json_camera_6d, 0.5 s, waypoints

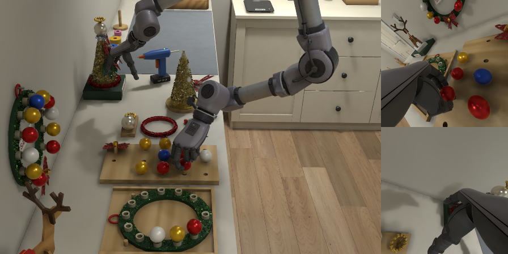R -248 -191 1837, -1 86 51, -92 -21 33, 96, tips 15 -12 123, 26 105 124, 5 106 125, -16 106 122, -40 102 103. L -17 105 1538, -1 86 51, 68 -37 64, 32, tips 14 -22 124, 23 -70 125, 5 -69 125, -11 -40 62, -27 -37 56. Base. Camera 935, 1 -86 -51
{"right": {"position": [-0.248, -0.191, 1.837], "rotation": [-0.390, 0.464, -0.796, -0.921, -0.207, 0.330], "gripper": 0.096, "thumb": [0.015, -0.012, 0.123], "index": [0.026, 0.105, 0.124], "middle": [0.005, 0.106, 0.125], "ring": [-0.016, 0.106, 0.122], "little": [-0.040, 0.102, 0.103]}, "left": {"position": [-0.017, 0.105, 1.538], "rotation": [-0.734, -0.356, 0.578, 0.679, -0.367, 0.636], "gripper": 0.032, "thumb": [0.014, -0.022, 0.124], "index": [0.023, -0.070, 0.125], "middle": [0.005, -0.069, 0.125], "ring": [-0.011, -0.040, 0.062], "little": [-0.027, -0.037, 0.056]}, "base": [0.000, 0.000, 0.000]}

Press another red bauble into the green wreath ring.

{"right": {"position": [-0.248, -0.191, 1.837], "rotation": [-0.390, 0.464, -0.796, -0.921, -0.207, 0.330], "gripper": 0.096, "thumb": [0.015, -0.012, 0.123], "index": [0.026, 0.105, 0.124], "middle": [0.005, 0.106, 0.125], "ring": [-0.016, 0.106, 0.122], "little": [-0.040, 0.102, 0.103]}, "left": {"position": [-0.040, 0.084, 1.453], "rotation": [-0.734, -0.355, 0.579, 0.679, -0.367, 0.636], "gripper": 0.018, "thumb": [0.017, -0.046, 0.117], "index": [0.022, -0.058, 0.122], "middle": [0.005, -0.059, 0.121], "ring": [-0.011, -0.041, 0.058], "little": [-0.027, -0.038, 0.053]}, "base": [0.000, 0.000, 0.000]}
